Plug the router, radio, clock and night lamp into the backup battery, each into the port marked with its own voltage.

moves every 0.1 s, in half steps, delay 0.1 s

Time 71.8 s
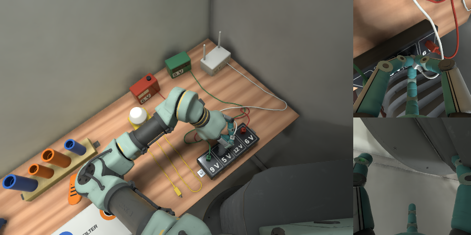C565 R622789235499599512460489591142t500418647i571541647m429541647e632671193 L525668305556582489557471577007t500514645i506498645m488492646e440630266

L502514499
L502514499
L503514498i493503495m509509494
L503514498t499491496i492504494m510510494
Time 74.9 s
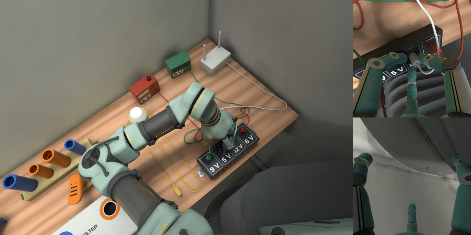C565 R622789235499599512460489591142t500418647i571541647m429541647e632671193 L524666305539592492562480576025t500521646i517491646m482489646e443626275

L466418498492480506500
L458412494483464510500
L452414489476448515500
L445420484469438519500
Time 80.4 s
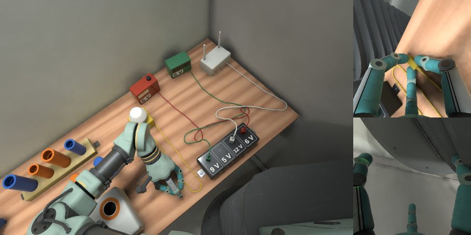C565 R622789235499599512460489591142t500418647i571541647m429541647e632671194 L481683266539574445408533480015t500514645i514492647m486490646e425620240

Li496502500
Li496502500
Lt500502501i498501499m500502500
Lt500498499i493504495m505505497
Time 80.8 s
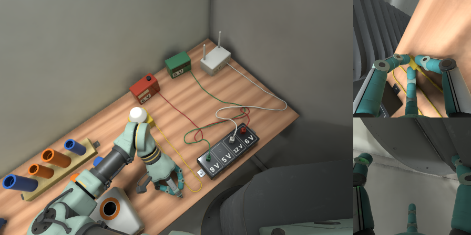C565 R622789235499599512460489591142t500418647i571541647m429541647e632671194 L481683266539574445408533480014t500514645i511494647m486490646e425620240

hold
Li493504496
hold
hold
hold
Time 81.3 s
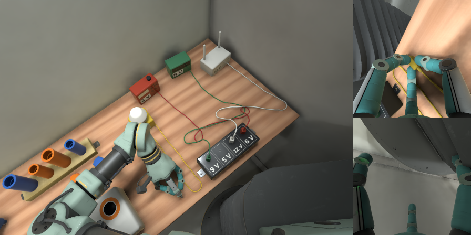C565 R622789235499599512460489591142t500418647i571541647m429541647e632671193 L482683266539574445408534480012t500514645i511494646m487491645e425621240

hold
L502498499
L502492499
L502480499506508498500
L504466499514516492500t500497499m505504498
L507450502526532485500t500496499m506505497
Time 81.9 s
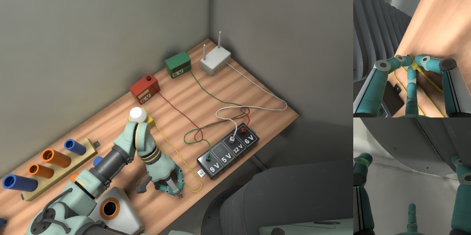C565 R622789235499599512460489591142t500418647i571541647m429541647e632671193 L482682266538574445408535482009t500514645i506497644m487491645e425620240

L511438504536546478500t500495498m507505496
L517426510541556474500t500494498m507506496
L524418515542560473500
L531418521544560472500
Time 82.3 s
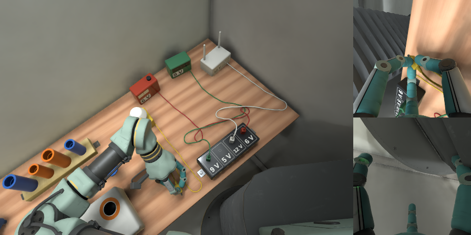C565 R622789235499599512460489591142t500418647i571541647m429541647e632671193 L483673267535580451411545510008t500514645i506497644m487492645e423615239

L536420528544560472500
L540426533544560472500
L546432538544560472500
L551440541544560472500
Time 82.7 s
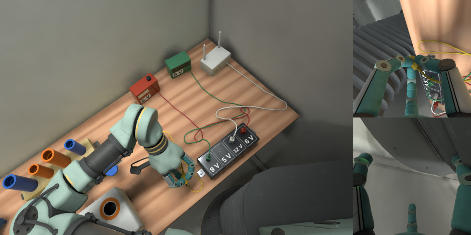C565 R622789235499599512460489591142t500418647i571541647m429541647e632671193 L488660272533586460431550552008t500514645i506497644m487492645e423611243

L557446545544560472500t500494497m507508496
L559456548544560472500
L561466554544560472500
L562480556544560472500i499501500m506508496
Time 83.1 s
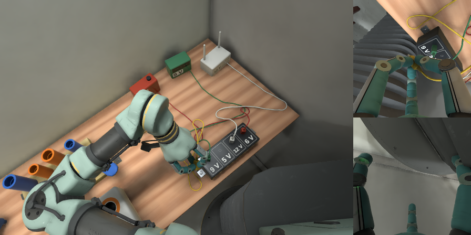C565 R622789235499599512460489591142t500418647i571541647m429541647e632671193 L498650281536589473468539586008t500514645i506497644m487492645e426612251

L565494556544558472500
L563512553544558472500
L557530549544558472500
L545548539544560472500i501501500
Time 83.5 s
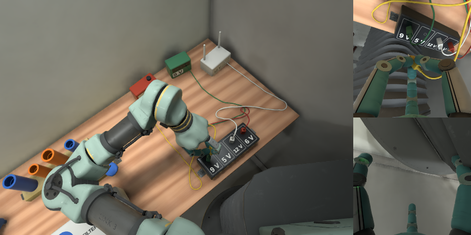C565 R622789235499599512460489591142t500418647i571541647m429541647e632671193 L509650291543589482507517598008t500514645i506497644m487492645e430616261

L534560529544560472500
L520558517545560473500t499493496i500501500m507508495
L512552509545558473500t499493496i501500500
L504538502536546478500
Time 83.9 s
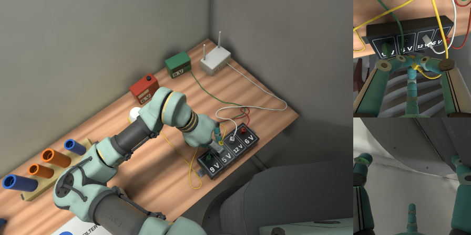C565 R622789235499599512460489591142t500418647i571541647m429541647e632671193 L515660297552585487542488590008t500514645i506497644m487492645e433622260

L500526500525534484500t500495498i494502497m508505496
L500512500516518491500
hold
hold
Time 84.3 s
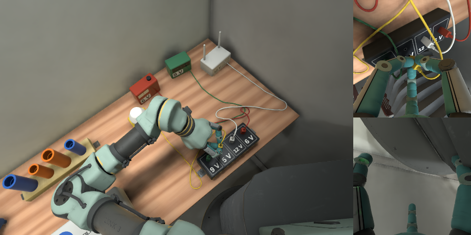C565 R622789235499599512460489591142t500418647i571541647m429541647e632671193 L515664297557581489556471578007t500514645i505498643m487492645e431624256

hold
hold
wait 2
L503500498501500504500
L503502498502500506500
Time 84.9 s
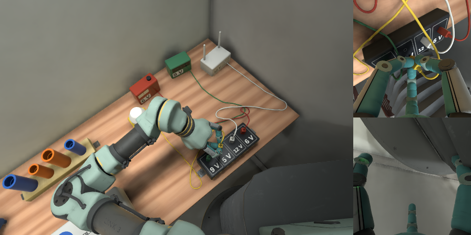C565 R622789235499599512460489591142t500418647i571541647m429541647e632671193 L515664297558581490556470577007t500514645i504498643m487492645e431624255

L504506499502500509500
L504508499502500509500
L503510498
L502512499
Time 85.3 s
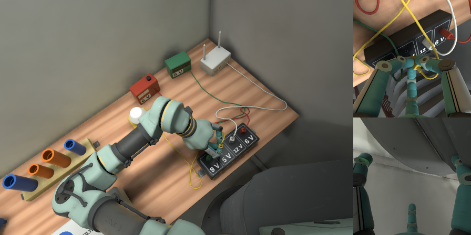C565 R622789235499599512460489591142t500418647i571541647m429541647e632671193 L516666297554583490557472577007t500514645i504498643m487492645e432625257

L500512497501500502500
L502514499
L502512499
L502512499
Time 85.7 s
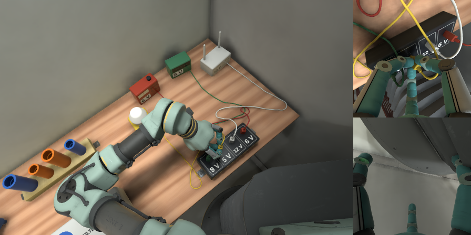C565 R622789235499599512460489591142t500418647i571541647m429541647e632671193 L515668297553584491558472577007t500514645i504498643m487492645e432625257

L502512499
L503514498
L503516498t500493497i496503497m509506495
L505518496t500492497i495503497m510507495
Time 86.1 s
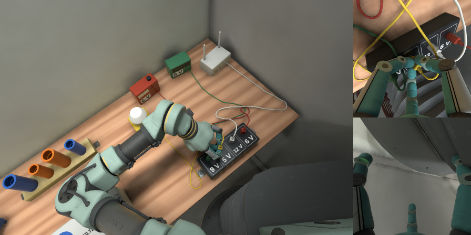C565 R622789235499599512460489591142t500418647i571541647m429541647e632671193 L515670297553584491558472577006t500514645i503498643m487492645e432626256

Lt500491496i494504496m511507494
hold
hold
L505502496
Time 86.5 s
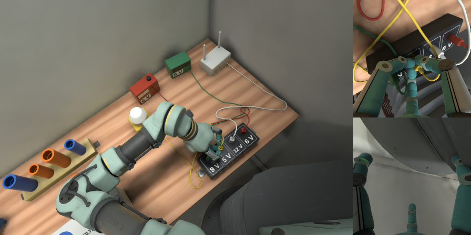C565 R622789235499599512460489591142t500418647i571541647m429541647e632671194 L515672297553584491558472577005t500514645i503499642m487492645e433627256

L505498496
L503494498
L503492498
hold
Lt500495498i497501499m507505497
Lt500494497i496502498m509506495
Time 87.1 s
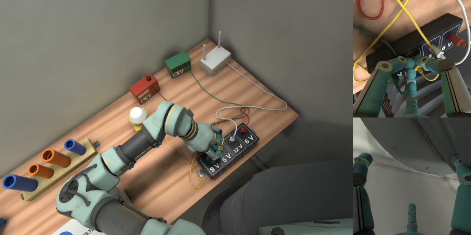C565 R622789236499599512460489591142t500418647i571541647m429541647e632671193 L515671297553584491558472577005t500513645i503498642m488491645e433627256

Lt500493496i495503497m510507494
Lt500491496i493504496m512509493
hold
L503494498501500504500t500495498i498501499m507506496
L504494499502500509500t500502500i508495502m500502499
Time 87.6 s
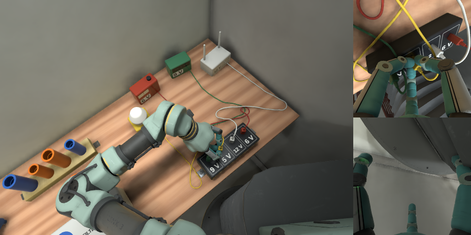C565 R622789235499599512460489591142t500418647i571541647m429541647e632671193 L516671297553584491558472577005t500513645i503498643m488491646e433627256

L506494498505500516500t500507501i514492504m495499501
L504494499504500522500t500508501i515491504m493498501
L503494498504500522500t500507501i514492503
L502494499503500518500t500503500i506497501
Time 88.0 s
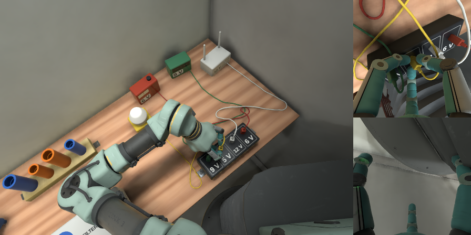C565 R622789235499599512460489591142t500418647i571541647m429541647e632671193 L516671297546589492560476576019t500519646i513492646m485490646e434626259

L503486498503500510500i501499500m499500500
L502476499t500499500
L500456497
L499436498t500504500i504498500m496498500
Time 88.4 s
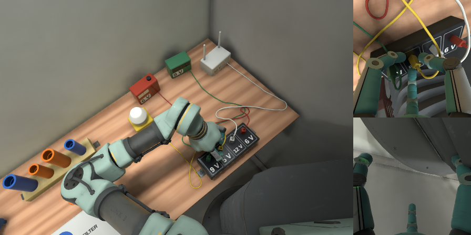C565 R622789235499599512460489591142t500418647i571541647m429541647e632671193 L516669297539592494562479576027t500522647i519489647m481489647e435625263

L496412498t500513500i511494500m489494500
L489396498t500521500i518490500m482490500
L478394497t500518500m485491500
L466404498i510494500
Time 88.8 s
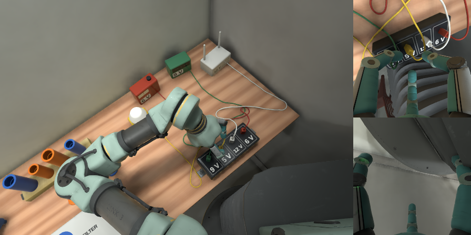C565 R622789235499599512460489591142t500418647i571541647m429541647e632671193 L515659297539592494562479576040t500529647i524486647m476486647e434618266

L456432498
L450460497
L456484498
L466494498
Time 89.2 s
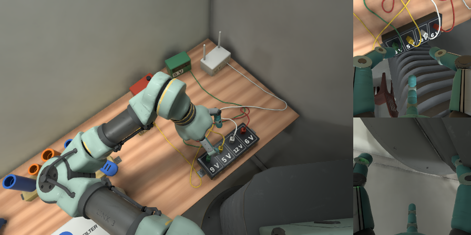C565 R622789235499599512460489591142t500418647i571541647m429541647e632671193 L508643297539592494562479576069t500543647i537479647m463479647e430610263

hold
L494498499
hold
hold
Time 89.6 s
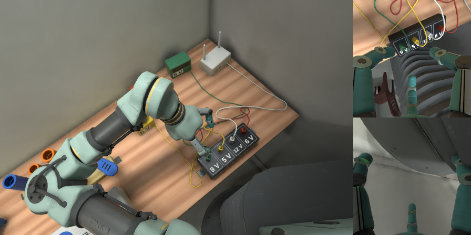C565 R622789235499599512460489591142t500418647i571541647m429541647e632671193 L503643297539592494562479576070t500543647i537479647m463479647e428608260

hold
hold
hold
hold
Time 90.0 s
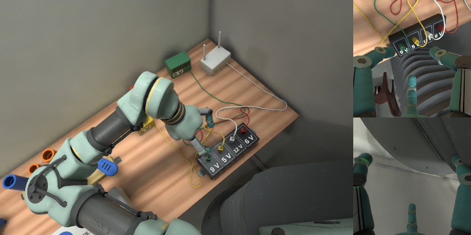C565 R622789235499599512460489591142t500418647i571541647m429541647e632671193 L503643297539592494562479576070t500543647i537479647m463479647e428608260

hold
hold
hold
hold
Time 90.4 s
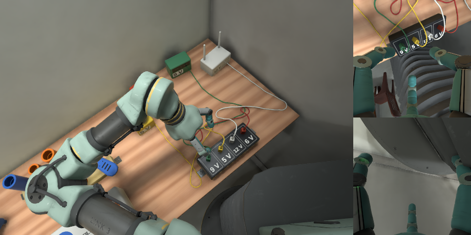C565 R622789235499599512460489591142t500418647i571541647m429541647e632671193 L503643297539592494562479576070t500543647i537479647m463479647e428608260

done
